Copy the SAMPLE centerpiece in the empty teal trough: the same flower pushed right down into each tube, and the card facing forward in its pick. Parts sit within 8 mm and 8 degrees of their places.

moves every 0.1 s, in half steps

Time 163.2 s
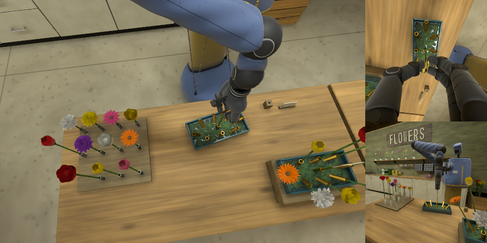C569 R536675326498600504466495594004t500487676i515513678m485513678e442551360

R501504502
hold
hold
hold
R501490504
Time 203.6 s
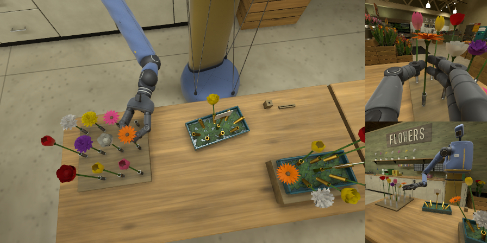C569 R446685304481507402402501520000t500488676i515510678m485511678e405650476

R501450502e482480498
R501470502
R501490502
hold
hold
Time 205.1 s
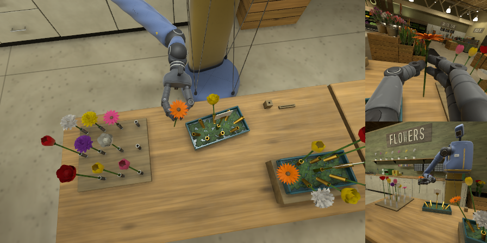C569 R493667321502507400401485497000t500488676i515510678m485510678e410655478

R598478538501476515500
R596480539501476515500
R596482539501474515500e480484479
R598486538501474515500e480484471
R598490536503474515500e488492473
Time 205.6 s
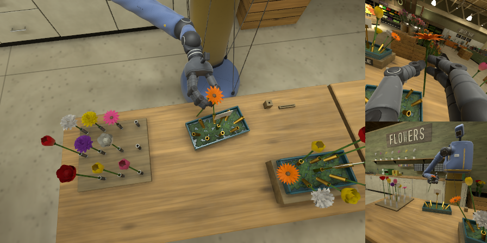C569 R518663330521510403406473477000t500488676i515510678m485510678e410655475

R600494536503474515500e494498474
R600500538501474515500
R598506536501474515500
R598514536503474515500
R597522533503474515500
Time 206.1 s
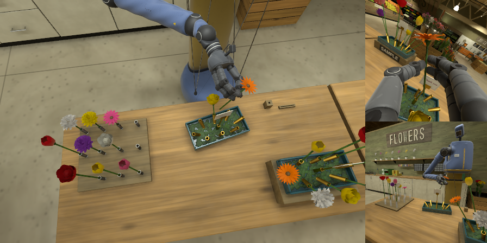C569 R548665341542517411420460455000t500488676i515510678m485510678e415660470

R595532533503476515500e511510462
R594542530503476513500e515514462
R589550525501476513500e518516465
R584560520501478513500e521516464
R571564511502482511500e519512463
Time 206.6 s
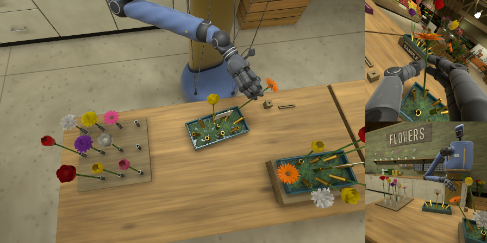C569 R573678348556523421436451440000t500488676i515510678m485510678e424668463

R555564503502484509500
R533544502
R512520501501496502500
R504506501
hold
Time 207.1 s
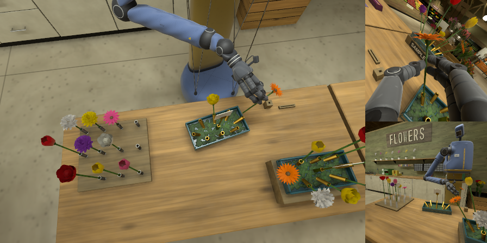C569 R579687348560526424441450437000t500488676i515510678m485510678e427670459

R501500502502498500500
hold
hold
R503502495
R507506489
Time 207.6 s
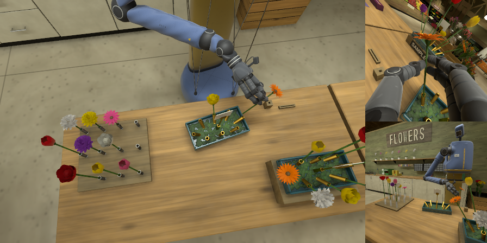C569 R579687347560527425442450436000t500488676i515510678m485510678e427670457

R509508488
R508506492
R507504496
R505504497
R500504500
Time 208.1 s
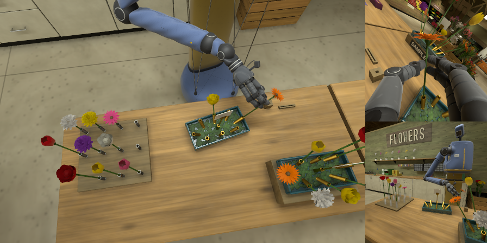C569 R581690344560527425442450436000t500488676i515510678m485510678e429671456

R496504501
R496506501
R496508499
hold
R500500502
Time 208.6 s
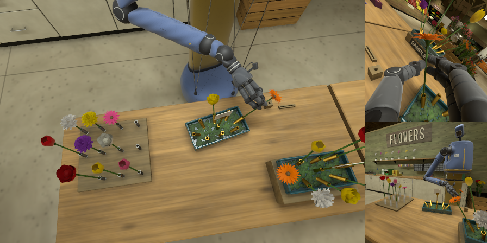C569 R579692343560527425442450436000t500488676i515510678m485510678e428670456

hold
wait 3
R494510501
R486522497
R482526496
R482526496
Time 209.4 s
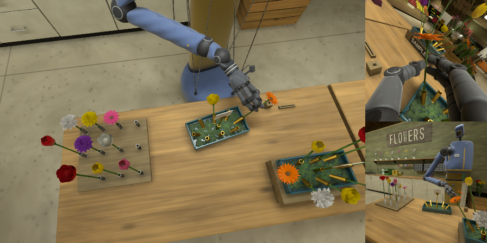C569 R577696343560527425442450436000t500488676i515510678m485510678e427669456

R482526496
R484524496
R490516498
R496506501t500510496i500492497m500492497
R500500502t500503499i500497499m500497499
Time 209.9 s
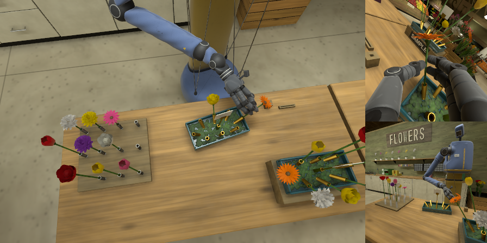C569 R573702341561526425442450436000t500488676i515510678m485510678e425668457

Rt500499500i500501500m500501500
Rt500498500i500502500m500502500
Rt500497500i500503500m500503500
Rt500496500i500504500m500504500
Rt500494500i500507500m500507500
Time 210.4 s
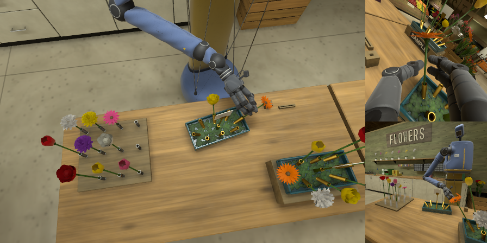C569 R573702341560527425442450436009t500483677i515514678m485514678e425668457

hold
hold
Ri500501500m500501500
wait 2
R487492522
R472484539e462472520
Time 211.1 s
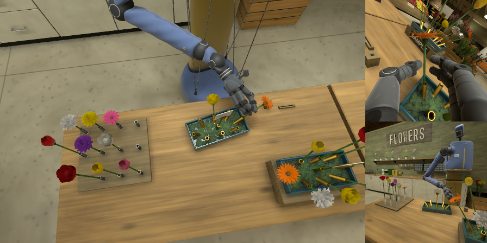C569 R573702342560527425442450436017t500479677i515519678m485519678e423667458

R467472546e456466520
R469460544498500500500e455464518
R474438539e456462514
R478420532e457460508
R479412530e458460504
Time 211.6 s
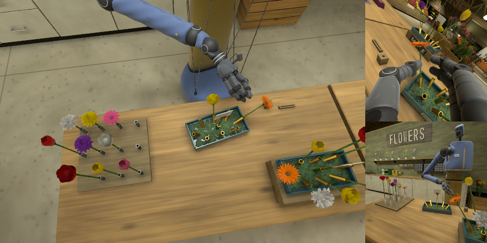C569 R564688354560526425442450436017t500479677i515519678m485519678e412657462

R479416530e458460502
R484430525e467466500
R492450519e477474501
R496472509e486484499
Re492490498
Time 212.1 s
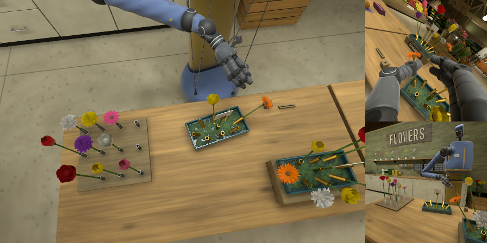C569 R559672359560526425442450436017t500479677i515519678m485519678e405651463

hold
hold
R501498502
B499497500
B496492500
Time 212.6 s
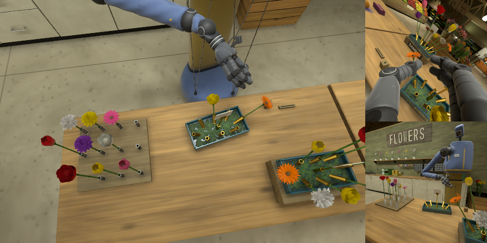C569 R559672359560526425442450436017t500479677i515519678m485519678e404651463

B493486500
B490480500
B488475500
B485470500
B483465499
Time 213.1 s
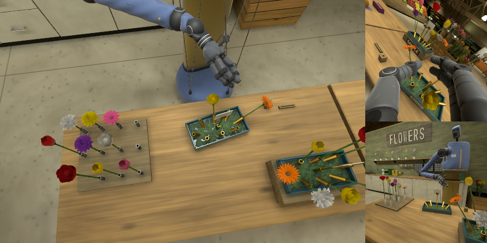C569 R545672360560526425442450436017t500479677i515519678m485519678e390650465

B481461499
B480458500
B479456500
B477454499
B476452499
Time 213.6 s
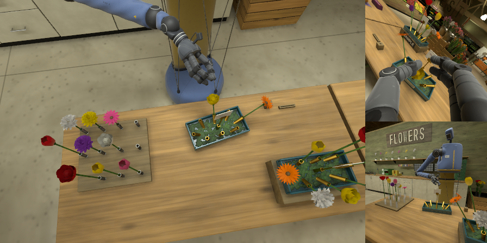C569 R519672363560526425441450436017t500479677i515519678m485519678e365650468

B477452500
B477453500
B478454499
B478455499
B479457500
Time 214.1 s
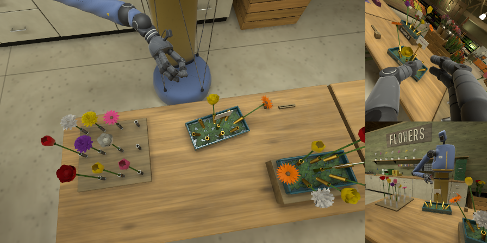C569 R490672367560526424441450436017t500479677i515519678m485519678e336651472

B481461500
B483466499
B485469499
B488474500
B490479500
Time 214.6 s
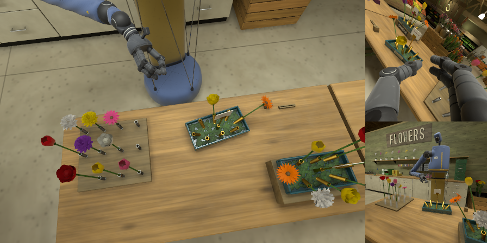C569 R469672370560526424441450436017t500479677i515519678m485519678e316651475

B493485500
B496491500
hold
hold
R498500500
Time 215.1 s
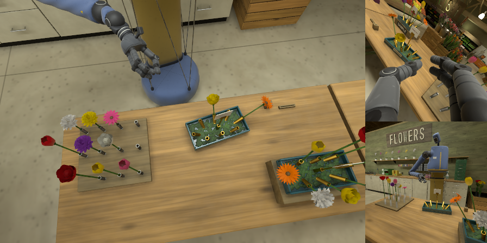C569 R465672370560526424441450436017t500479677i515519678m485519678e311651475

R468508495501498496500
R434516491504498493500
R413522488504496491500
R405522484505496489500
R401524483507496487500e425372460
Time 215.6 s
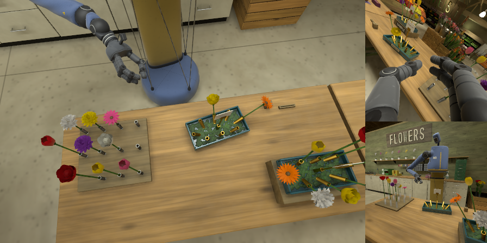C569 R446677367564524427440457433017t500479677i515519678m485519678e294628469

R404524481508496485500e440380459
R405522477506496485500e453392462
R401524477508496483500
R403526475508496483500
R403528475506496483500
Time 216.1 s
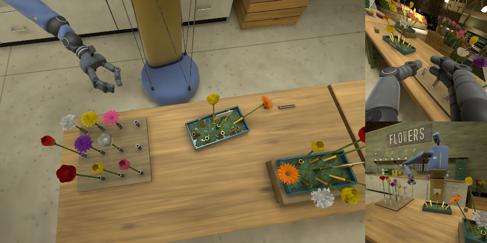C569 R419684361571520432438472427017t500479677i515519678m485519678e282599459

R404528473506496485500
R404526471508496485500
R407528468508496483500
R409530466508498483500e501506504
R408530462508498485500
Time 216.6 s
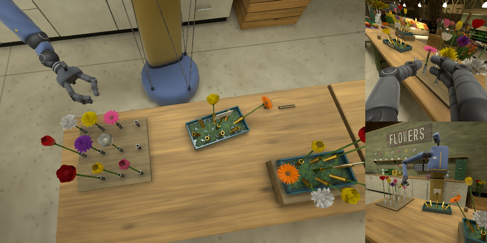C569 R392692352577513437438488422017t500479677i515519678m485519678e280592456

R411528458505496487500
R415530451505496487500
R425528441505498489500
R441526435504500493500
R458520435503500495500
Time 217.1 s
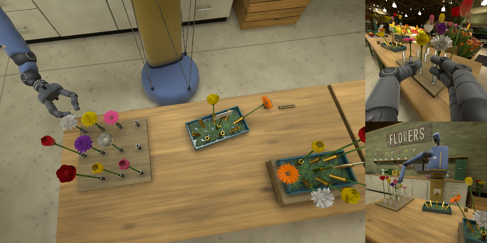C569 R370701337580507441441499420017t500479677i515519678m485519678e284604458

R480510456
R496502481
R503498495
hold
hold
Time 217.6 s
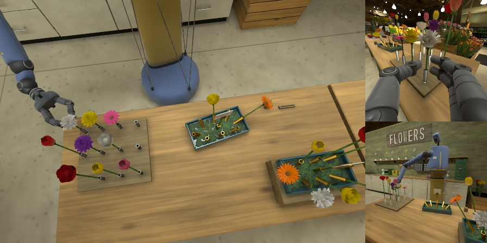C569 R368703330580507441441500419017t500479677i515519678m485519678e286608457

R500498502
hold
hold
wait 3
R501494504
hold
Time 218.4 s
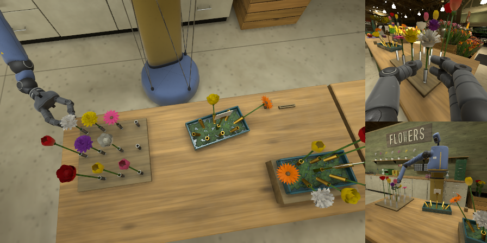C569 R367703330580507441441500420017t500479677i515519678m485519678e285608457

hold
hold
R519496488e507514487
R537496474500500498500
R542496469
R539498474
